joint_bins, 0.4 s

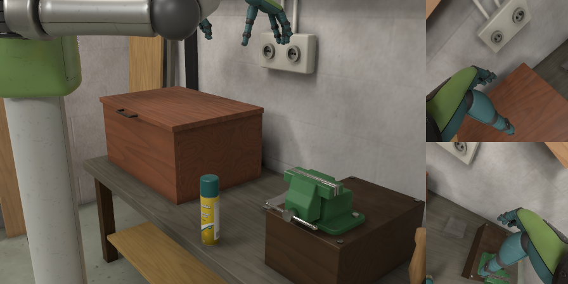R joints 87 20 -68 86 61 -82 39, 624 0 601, 0 0 -100, 92 39 0, 96, tips 15 -12 123, 21 106 124, 4 106 125, -13 107 122, -28 104 102. L joints 31 79 -9 120 62 -93 50, 463 441 585, 0 0 -100, -92 -39 0, 96, tips 15 12 123, 21 -106 124, 4 -106 125, -13 -107 122, -28 -104 102. Camera 380 -1148 693, 8 95 -31, 100 -9 -1

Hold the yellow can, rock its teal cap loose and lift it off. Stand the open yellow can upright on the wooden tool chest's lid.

122 133 126 139 124 130 132 233 128 138 130 128 122 130 128 126 128 128 124 128 128 125 129 112 118 130 138 130 143 144 236 128 121 129 128 133 129 128 132 128 128 133 128 128 131 130
